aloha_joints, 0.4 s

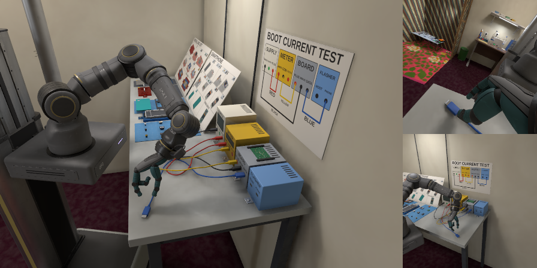R joints 137 -66 109 104 26 76 142, 366 -159 55, 5 -36 -93, -99 -13 -1, 15, tips 12 20 104, 13 59 105, 6 37 62. Torso joints 519. Base. Camera 566 -667 541, -9 87 -49, 99 11 2
[2.382, -1.150, 1.906, 1.822, 0.463, 1.322, 2.475, 0.19, 0.012, 0.020, 0.104, 0.013, 0.059, 0.105, 0.006, 0.037, 0.062, 0.519, 0.000, 0.000, 0.000]

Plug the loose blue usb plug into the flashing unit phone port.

[2.474, -1.238, 1.985, 1.776, 0.523, 1.263, 2.476, 0.22, 0.012, 0.018, 0.104, 0.012, 0.061, 0.105, 0.006, 0.037, 0.062, 0.519, 0.000, 0.000, 0.000]
